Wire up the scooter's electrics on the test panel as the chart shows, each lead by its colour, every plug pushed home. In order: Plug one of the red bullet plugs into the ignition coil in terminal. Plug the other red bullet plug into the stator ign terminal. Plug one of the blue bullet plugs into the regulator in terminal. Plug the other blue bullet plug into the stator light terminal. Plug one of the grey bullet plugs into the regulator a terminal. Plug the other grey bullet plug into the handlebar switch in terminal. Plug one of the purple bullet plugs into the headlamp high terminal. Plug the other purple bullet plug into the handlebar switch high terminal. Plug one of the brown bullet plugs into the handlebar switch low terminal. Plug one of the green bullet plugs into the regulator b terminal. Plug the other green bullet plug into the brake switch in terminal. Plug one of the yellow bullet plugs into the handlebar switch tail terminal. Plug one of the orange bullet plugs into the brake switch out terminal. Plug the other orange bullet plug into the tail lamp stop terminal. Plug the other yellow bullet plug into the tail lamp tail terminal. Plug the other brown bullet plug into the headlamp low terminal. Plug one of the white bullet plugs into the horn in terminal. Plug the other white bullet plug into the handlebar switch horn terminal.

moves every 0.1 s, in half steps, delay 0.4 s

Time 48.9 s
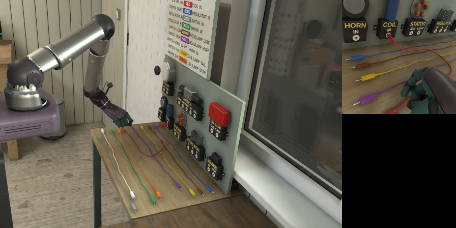C523 R454674622521593531589495455021t517522606i517572608m507544574r490540566l479539560e435551580

R505526510500470500500
R505530508502474500500
R503532506502482500500
R500530502
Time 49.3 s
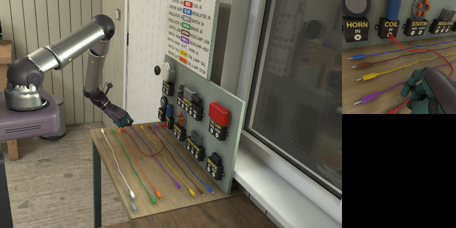C523 R454675622520593532590495458021t517522606i517572608m507544574r490540566l479539560e435551581

R500526500
R500522498500500500500
R500514500
R500510498
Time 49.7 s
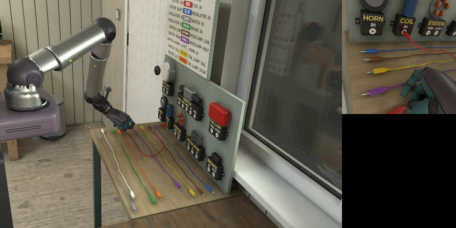C523 R455680624516593535596495471021t517522606i517572608m507544574r490540566l479539560e436554581

Rt499499500
hold
hold
Rt499504501i501495500
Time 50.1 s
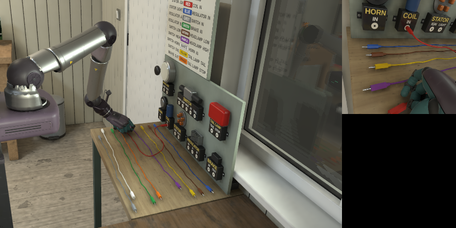C523 R455684624516593535596495471021t518522606i517572608m507544574r490540566l479539560e437558582

hold
Ri501495500
Rt498503500i500495500
Ri500495500
